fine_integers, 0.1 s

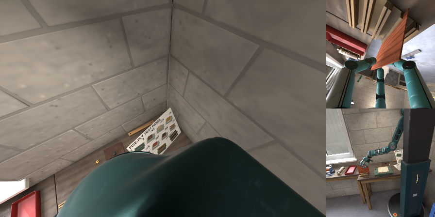R 279 507 151, 6 64 -76, -99 13 4, 25, tips 0 -21 153, 18 10 152, -18 10 153. Base. Camera 83 -47 968, 41 -37 -83, -66 -75 0
27860,50690,15101,-16740,19414,6534,2498,0,-2076,15266,1785,1031,15233,-1817,1049,15257,0,0,0

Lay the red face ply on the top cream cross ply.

27820,50692,14918,-16714,19429,6537,2526,0,-2100,15275,1814,1047,15245,-1827,1097,15269,4,-1,-1
